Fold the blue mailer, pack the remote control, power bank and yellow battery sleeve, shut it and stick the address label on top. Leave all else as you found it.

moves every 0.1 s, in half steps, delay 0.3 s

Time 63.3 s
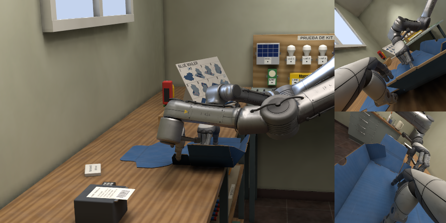C513 R538643699500600498452498412072t509489632i516607635m506547581r489544571e625606759 L507631668504587550493550414041t514479634i525421636m507421635r489420631e578584590

L514524564489502502500
L512534553494500501500
L510540541500500500500
L508526524500500500500
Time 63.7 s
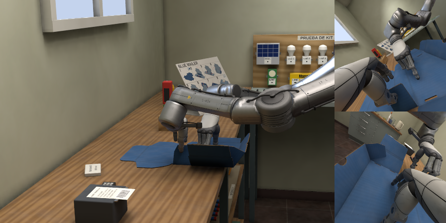C513 R538643699500600498452498412072t509489632i516607635m506547581r489544571e625606759 L510629681504592538490539408040t514478634i525421636m507421635r489420631e576581595

L504490503496500501500
L496450481489498502500e489464471
L493424454485494501500
L500418447482492500500t500503500i500498500m500497501r500498500
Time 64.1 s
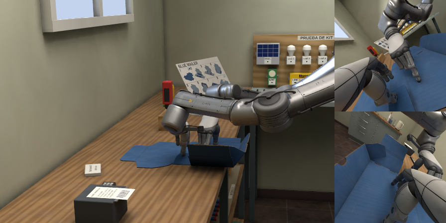C513 R538643699500600498452498412072t509489632i516607635m506547581r489544571e625606759 L512636689504593536490537408039t514476634i525421636m507421635r489420631e576583603

L520418463479492502500t499507500i500494500m500494501r500494500
L542420492477496502500t498510500i500491500m500491500r500491500
L564420519477498502500t498511500i500489500m500489500r500489500e491436474
L564432527480500500500t498512500i500489500m500489500r500489500e489442492
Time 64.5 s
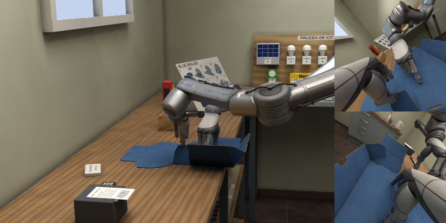C513 R538643699500600498452498412072t509489632i516607635m506547581r489544571e625606759 L512623682502596527493527404039t514476634i525421636m507421635r489420631e574575592

L539462518t498511500i500489500m500489500r500489500e494466499
Lt498511500i500489500m500489500r500489500
Ri503490502 Lt498511500i500489500m500489500r500489500
Lt498511500i500491500m500489500r500489500
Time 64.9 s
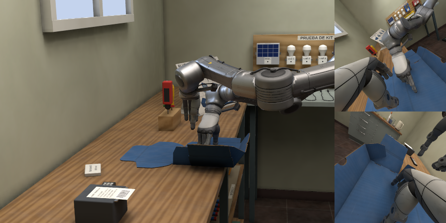C513 R538643699500600498452498412072t509489632i516607635m506547581r489544571e625606759 L522607683500599512495512401064t512489634i525408636m507408636r489408632e573562584

Lt498510499i500491500m500489500r500491500
Li500493499r500493500
L500500502
Li500499500
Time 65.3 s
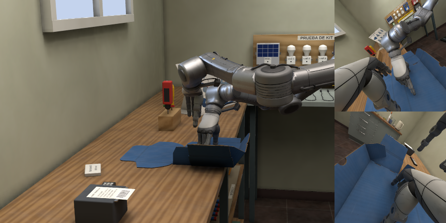C513 R538643699500600498452498412072t509489632i517607635m506547581r489544571e625606759 L524606683500599511495511401089t510502634i525396636m507396636r489395632e573561584

Lt500501500
hold
hold
hold
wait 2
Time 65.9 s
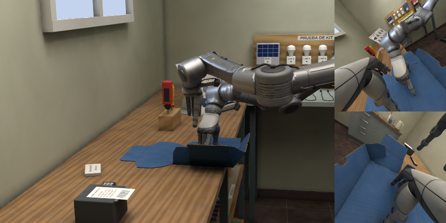C513 R538643699500600498452498412072t509489632i517607635m506547581r489544571e625606759 L524606683501599511494511401104t509510633i525388635m507387636r489387632e573561584

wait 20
Ri502490502
hold
hold
hold
hold
hold
hold
hold
hold
hold
hold
hold
hold
hold
hold
hold
hold
R502508513499512496500t501508503i501490503
R497486528499522496500t501511502i500492501
R490470561500520498500t502512501i499491500
R487460589t502510500 L512496502
R483462605497504504500t501508499 L542498514494500501500
R479472608497504505500t502508496i500497498 L573506525489500502500
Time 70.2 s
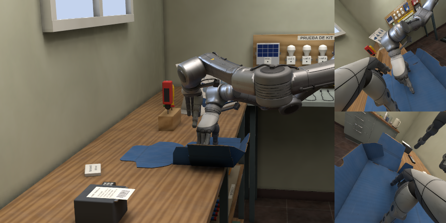C513 R537643700502600497448499415067t509492634i518605637m506547581r489544571e626607760 L523606683501599511495511401104t509510633i525388635m507387636r489387632e573561584

R475490607492510509500t502509493i499493496 L582514528487500502500
R471504606489514512500t502510491i499491493 L575526525488500500500
R467514608487518514500t503510491i500491490 L550548516
R468516600487516516500t501504495i500491491 L529570510
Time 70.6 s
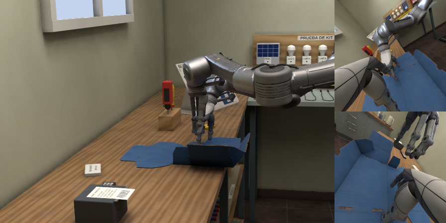C513 R533636721500600496441497419048t512508633i517597636m506547581r489544571e628602770 L530607686500600507494507400104t509510633i525388635m507387636r489387632e573560583

R481512566492512511500t500501497i500496495 L512588500500500500500e506546509
Rt500500499i500496498 L504592499
R500496498t500501500i500497500 L503594496
Rt500502500 L503588496
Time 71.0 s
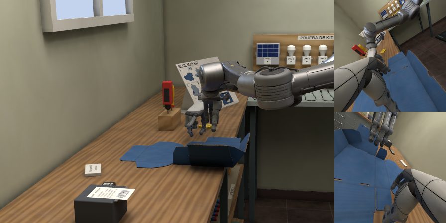C513 R527637740492599489434486426031t514519623i516585627m506547581r489544571e632601775 L541614689500600501495501400104t509510633i525388635m507387636r489387632e574564584

Rt500503500i500498500 L502556498
Rt500503500i501496499m500500499 L502520500
Rt501511498i502488496m500500497r500500497
Rt500501500i500501500m500501500r500499500
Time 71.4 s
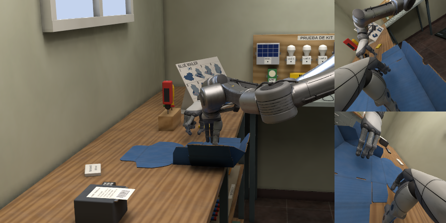C513 R525638745488598487432482428028t515519622i517579624m506547581r489544571e633601776 L541635689500600501495501400104t509510633i525388635m507387636r489387632e576574585

Rt500499500m500500501r500500501 L502498498
Rt499496501
L503498496
hold
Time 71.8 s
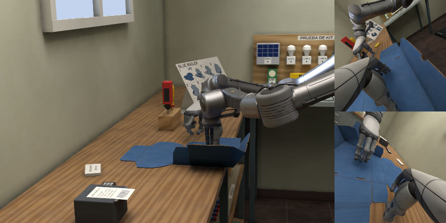C513 R525638745488598487432482428017t516527621i518572621m506547579r489543570e633601776 L541638689500600501495501400104t509510633i525388635m507387636r489387632e576576586

L503496496
hold
L502498498
hold
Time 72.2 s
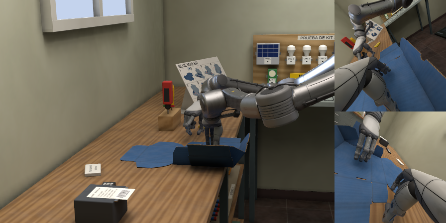C513 R525638745488598487432482428024t515523622i517579623m506547580r489544572e633601776 L542638689500600501495501400104t509510633i525388635m507387636r489387632e576576585

R503508496 L502510498
R504526493 L504528499
R502536490 L507538497
R500534488 L505538497
R501520484 L502526498
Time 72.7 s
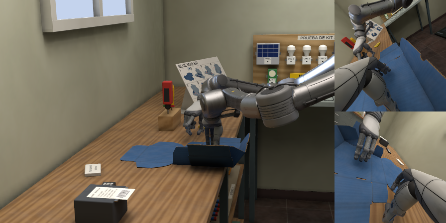C513 R525638745488598487432482428024t515523622i517579623m506547580r489544572e633602776 L542638689500600502495502400104t509510633i525388635m507387636r489387632e576576585

R498510479 L503524496
R496502481 Lm499500501
R493500482
R497494485498500502500 Lt500498501
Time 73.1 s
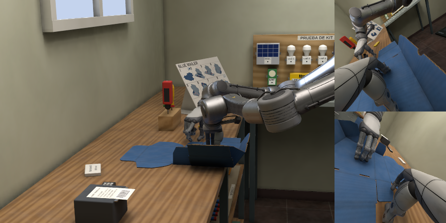C513 R525645742488598487433482428024t515523622i517579623m506547580r489544572e633604773 L542643689499600504495504400104t509511633i525388635m507387634r489387632e577579585

R498484487495500503500t501504500 L503522496m499499502
R502472490493500507500
R502464490488500510500t501507499 Lt501496501m499498502
R500464488482500517500t502509499 Lm499497502
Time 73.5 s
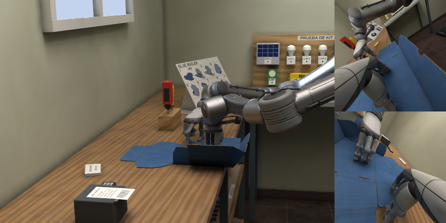C513 R524644740488598487433482428028t514518622i517579623m506547580r489544572e632604772 L542643689499600504494504400104t508512632i525388635m507388634r489387632e577580585

R495464483475500522500t502510499 Lt501495502
R494466478475500524500t502511498
R492470470475500522500t502513498 Lt501494502m499497502
R490478457483502513500t502513499
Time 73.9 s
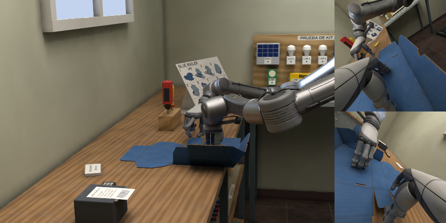C513 R524638738481596480435472430030t514517623i517579623m506547580r489544572e634606773 L542643689499600504494504400104t508513632i525388635m507388635r489387632e577580585

R487486442493500503500t502512500 Lt501494502m499496502
R481498429503500496500t501509501 Lt501494502
R481500431507500493500t501503500 L503524496t501494502m499496501
R485512434t500501500 Lt501494502
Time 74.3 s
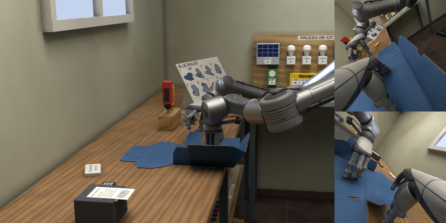C513 R522630734468589467439454435024t515523620i517579623m506547580r489544572e637609772 L542643689499600504495504400104t509512632i525388635m506389635r489387632e578580585

R486524438t500498500
R488534447t500497500
R491538462t499496501
R494522478t499496501
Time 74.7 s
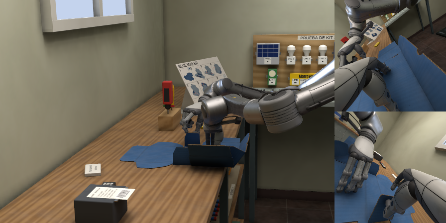C513 R519631721472591469438458433017t516530621i517579623m506547580r489544572e632609765 L542643689499600504495504400104t509510633i525388635m507387636r489387632e578580585

R498490498505502497500t499496501
R506454522510500492500t499496500
R513432545513500488500
R517434556516496489500t500504500i500497500 Lt501495501
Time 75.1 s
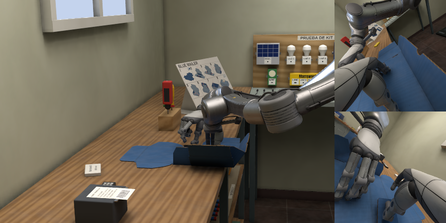C513 R517638711472591469438458433021t516526622i517579623m506547580r489544572e630612759 L542643689499600504495504400104t509510633i525388635m507387636r489387632e577580585

R514452552520492494500i501495500 Lm499497500
R509472536523484498500
R506488524524476505500t500505499i500495499m500500499r500500499
R503496515525472509500t500501500i500500501m501500500 Lt501494502
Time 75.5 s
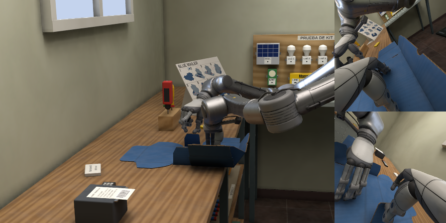C513 R519627718477595477436468430023t515523622i517578623m506547580r489544572e628605766 L542643689499600504495504400104t509510633i525388635m506387636r489387632e578580585

R502502511525470509500i500500501m500501500
R502504511525472509500m500500501
R502504511524472511500t500499500r500500501 Lt501494502
R502504511524470511500
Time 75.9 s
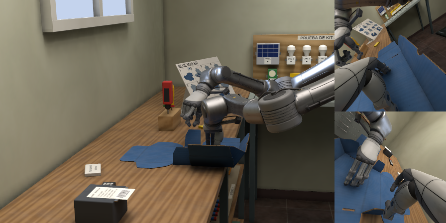C513 R521623724477597490448479417015t516529622i518573623m507547580r489544571e626598770 L542643689499600504495504400104t509511633i525388635m506387635r489387632e577579585

R502504511526470511500 Lt501494502m499496502
R502504509521478508500
hold
hold
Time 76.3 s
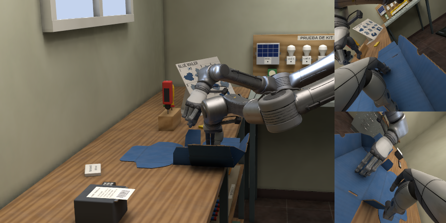C513 R521624727470596502467492406016t516528622i518574624m507547581r489544571e623594772 L542643689499600504495504400104t509510633i525388635m506387635r489387632e577579585

hold
hold
hold
R499502504
hold
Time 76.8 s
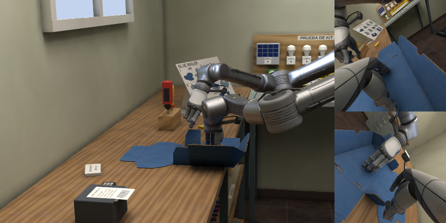C513 R521624728466594508477500403016t516528622i518574624m507547581r489544572e623592772 L542643689499600504495504400104t509510633i525388635m506387636r489387632e578580585

R499502504 Lm499496500
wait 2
R498516500500498500500
R496532499500496500500t500502500i500498500
R496542499t501505500i500494500 Lm499497501
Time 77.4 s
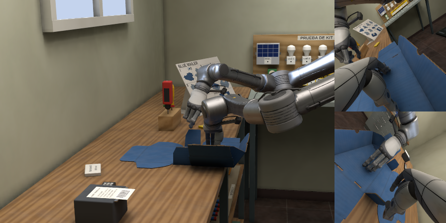C513 R521625728467594508477500403016t516528622i518574624m507547581r489544572e623592772 L542643689499600504495504400104t509510633i525388635m506387635r489387632e577580585

R498540500
R500534500t501505500i501494500
R500526500t501505500i501494500
Rt501505500i501494500
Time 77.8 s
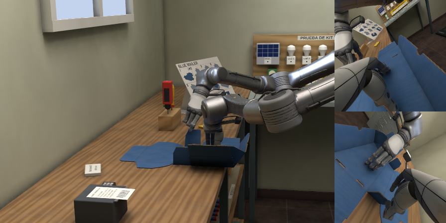C513 R520630728467594507479500402014t516529622i518572624m507547581r489544572e623594771 L542643689499600504495504400104t509510633i525388635m506387635r489387632e577579585

Rt501505500i501494500
Rt501505500i501494499
R502502502t501505500i500494499
Rt501505500i500494500
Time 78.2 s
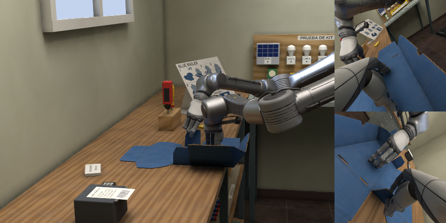C513 R520635728467594507479500402005t517535622i519566624m507547581r489544572e623596770 L542643689499600504495504400104t509510633i525388635m506387635r489387632e577579585

Rt500502499i500498499r500500499 Lt501495501
Rt501509496i502493495m500500497r500500498
Rt502517492i503486490r500500497
Rt503522489i504482488m500500496r500500497
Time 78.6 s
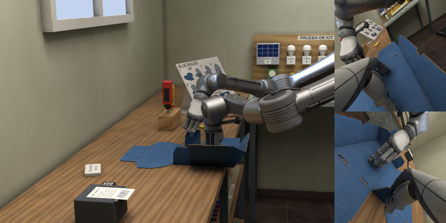C513 R520635728466594507479500402000t518540623i519559624m507547580r489544572e623596770 L542643689499600504495504400104t509510633i525388635m506387635r489387632e577579585

Rt502522490m500500497r500500497 Lt501494502
Rt502522490m500500497r500500497
R502498500t503522490m500500497r500500497
R511494498502500502500t503522489m500500497r500500497
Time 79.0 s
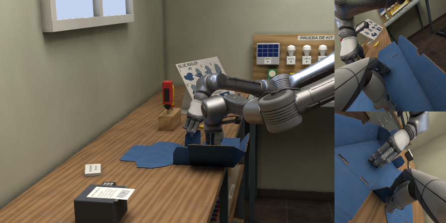C513 R520635728467594507479500402000t518541622i520555622m507547578r489544569e623596770 L542643689499600504495504400104t509511632i525388635m506387635r489387632e577579585

R524488494501500504500t503522489m500500497r500501497 Lt501494502
R538486491500500508500t503522490m500500497r500501497
R549488489502500511500t502522489m500500497r500501497 Lt501493502
R555494488502500511500t502521489i504482488m500500497
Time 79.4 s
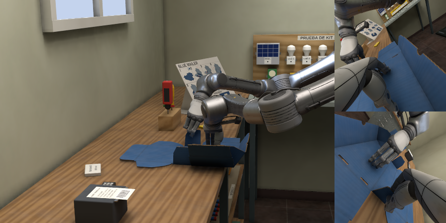C513 R521635728466594507479500402000t518542622i520556622m507548574r489544565e624596770 L542643689499600504495504400104t509510633i525388635m507387635r489387632e577579585

R558504487502498509500t502521489m500500497r500501498
R558514487502498509500t502521489m500501498
R556524487502500511500t502521490r500502499
R547530489500500508500t502521490m500501499 Lm497497502
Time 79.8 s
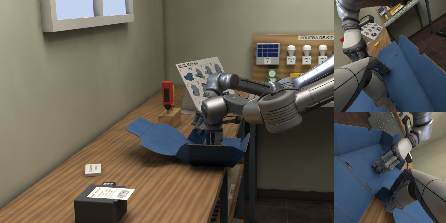C513 R527632727460591509478500402000t518542622i520556623m507548571r489545562e632601776 L542643689499600504494504400104t509510633i525388635m508387635r489387632e577579585

R536532491501498506500t502521490
R524530494501498504500t502521490 Lt501495502
R513528496t502521490
R504526499t502521490 Lm497497501
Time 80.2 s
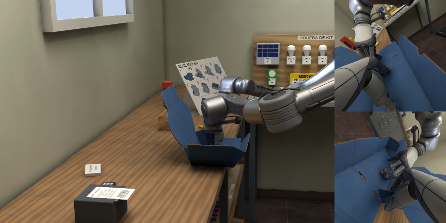C513 R538634724453588511478500402000t518542622i520556623m507548568r489546560e642608779 L542643689499600504494504400104t509510633i525388635m507387635r489387632e577579585

R500526502t502521490
Rt502521490
Rt502521490 Lm498497500
Rt502521491 Lt501496501
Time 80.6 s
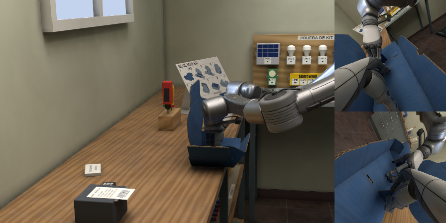C513 R542638723450586511479500402000t518542622i520556623m507549568r489547560e646611779 L542642689499600504494504400104t509509633i525388635m507387636r489387632e578580585

Rt502521491
Rt502521491 L502520500
R498520502t502521490 L500498498
Rt502521490 L500468498t500498501
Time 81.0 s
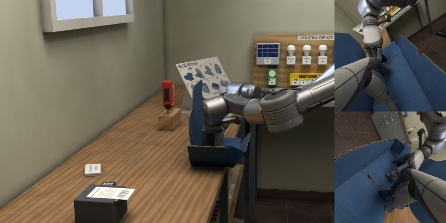C513 R542639723450586511479500402000t518542621i520556622m507549567r489547560e646611779 L542643689499600504494504400104t509509633i525388635m506387635r489387632e577580585

R497522504t502521490 L500430502t500501500e484450499
R497522504t502522491 L500400500t499504499m501502500
Rt502522491 L502398490500496500500m502503500
Rt502522491 L500412478502488500500
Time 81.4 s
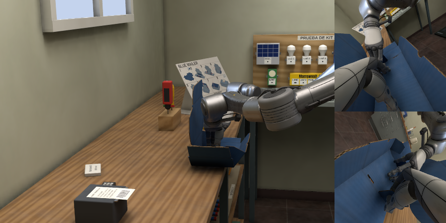C513 R542639723450586511479500402000t518542621i520556622m507549567r489547560e647611779 L542639689500600502494502400104t509506634i525388635m505384636r489387632e577578585

Rt502522491 L499438453508470502500
Rt502522491 L499460431514452503500
Rt502522491 L503474415518442503500
Rt502522491 L504478409517440505500
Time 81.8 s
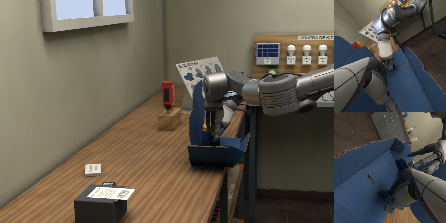C513 R542639723450586511479500402000t518542621i520556622m507549567r489547560e647611779 L542619686499600503500503400104t509510633i525388635m506387636r489387632e575567580

Rt502522491 L506482409517440505500
Rt502522491 L507486412517440505500
Rt502522491 L508490416518438503500
Rt502522491 L509496422516438501500
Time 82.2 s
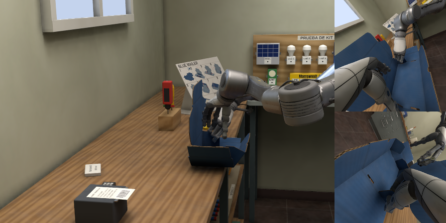C513 R542639723450586511479500402000t518542621i520556622m507549566r489547560e647611779 L543613669492599513539515409104t509510633i525388635m507387636r489387632e585569560

Rt502522491 L512502427514440501500
Rt502522491 L514504429515438499500
Rt502522491 L516506430515438499500
Rt502522491 L516508430513438498500
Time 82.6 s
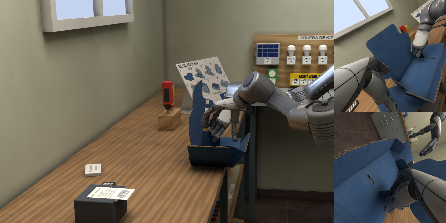C513 R542639723450586511479500402000t518542621i520556622m507549566r489547560e647611779 L544611652483597520572525436104t509510633i525388635m507387636r489387632e599579545

Rt502522491 L516508430513438498500
Rt502522491 L515508434513442498500
Rt502522491 L510506457508462500500
Rt502522491
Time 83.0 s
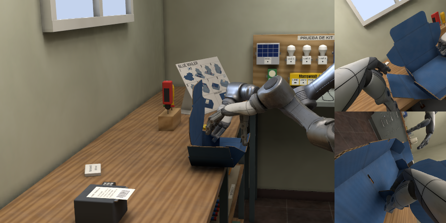C513 R542639723450586511479500402000t518542621i520556622m507549566r489547560e647611779 L547611638475595521592529475104t509510633i525388635m507387636r489387632e611590540

Rt502522490
Rt502522490
Rt502522490
Rt502522491
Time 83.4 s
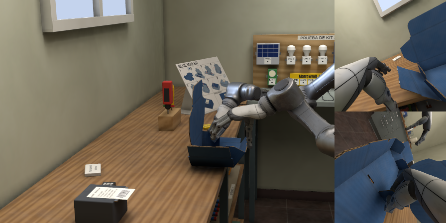C513 R542639723450586511479500402000t518542621i520555622m507549566r489547560e646611779 L549612630471594520595530497104t509510633i525388635m507387636r489387632e617596539

Rt502522491 L500502502
Rt502522491 L497504504
Rt502522490
Rt502522490
Rt502522490
Rt502522491
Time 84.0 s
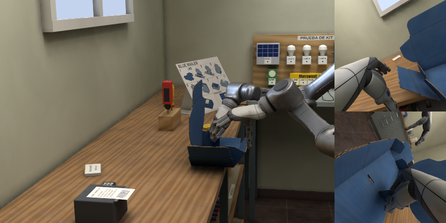C513 R542639723450586511479500402000t518541621i520555622m507549566r489547560e646611779 L549612630471594520595530497104t509510633i525388635m507387636r489387632e617597539

Rt502522491 L500516500502500498500
Rt502522491 L500552500506502499500e528518493
Rt502522490 L500582500509504498500
Rt502522490 L500590502511504498500
Rt502522490 L503570517511502498500
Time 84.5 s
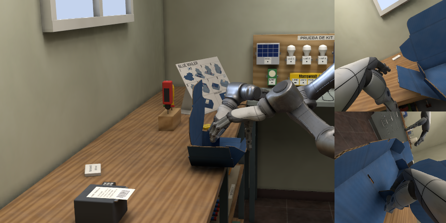C513 R542639723450586511479500402000t518541621i520555622m507549566r489547560e646611779 L548615631472594521596529497104t509510633i525388635m507387636r489387632e617597539

Rt502522491 L510532543506502499500
Rt502522491 L515498566
Rt502522490 L517482579e459532561
Rt502522490 L519484581500500500500e458532567
